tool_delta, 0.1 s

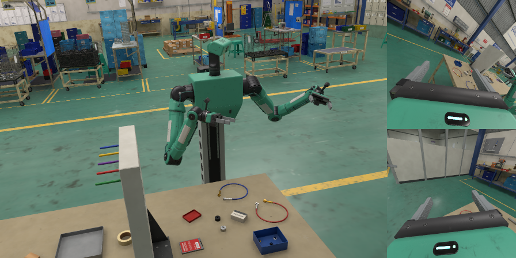R 157 637 1570, 91 11 -39, -35 -27 -90, 100. L 746 673 1851, -21 7 -98, -91 -38 16, 110. Base. Camera 1813, -3 39 92, 100 7 0

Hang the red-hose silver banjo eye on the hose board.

R465490534512488485497 L500500500500500500500 B500500500
